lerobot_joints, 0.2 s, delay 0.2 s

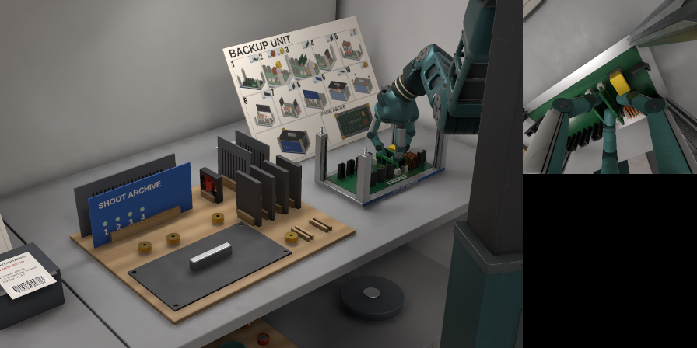R joints 12 26 70 37 -80 110, 564 -34 43, 3 0 -100, -56 -83 -1, 21, tips 0 -21 153, 18 10 153, -13 7 151. Torso joints 736. Base. Camera -926 557 816, 87 -17 -46, -19 -98 -1
{"j1.pos": 11.9, "j2.pos": 26.2, "j3.pos": 70.0, "j4.pos": 37.4, "j5.pos": -79.6, "j6.pos": 110.0, "grip.pos": 14, "thumb_x.pos": 0.0, "thumb_y.pos": -21.1, "thumb_z.pos": 153.3, "index_x.pos": 17.9, "index_y.pos": 10.3, "index_z.pos": 152.8, "middle_x.pos": -12.7, "middle_y.pos": 7.3, "middle_z.pos": 150.9, "t1.pos": 735.8, "forward.pos": 0.0, "left.pos": 0.0, "turn_left.pos": 0.0}

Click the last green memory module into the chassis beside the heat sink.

{"j1.pos": 11.9, "j2.pos": 25.9, "j3.pos": 73.8, "j4.pos": 37.0, "j5.pos": -82.5, "j6.pos": 112.1, "grip.pos": 21, "thumb_x.pos": 0.0, "thumb_y.pos": -20.5, "thumb_z.pos": 153.0, "index_x.pos": 17.2, "index_y.pos": 10.4, "index_z.pos": 152.2, "middle_x.pos": -25.8, "middle_y.pos": 15.0, "middle_z.pos": 154.2, "t1.pos": 735.8, "forward.pos": -0.1, "left.pos": 0.0, "turn_left.pos": 0.0}
